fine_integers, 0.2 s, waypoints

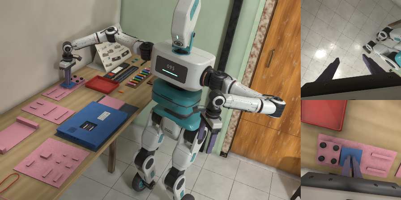R 255 -733 31, 0 0 -100, 94 34 0, 7. L 304 355 175, 0 -1 -100, -57 -82 1, 94. Base. Camera 1450 816 1094, -70 -50 -51, -63 77 12
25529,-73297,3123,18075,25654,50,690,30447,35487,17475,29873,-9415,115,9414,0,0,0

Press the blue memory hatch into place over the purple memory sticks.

25645,-73134,4823,18187,25575,50,46,30442,35490,17473,29872,-9416,115,9414,-1,3,-1
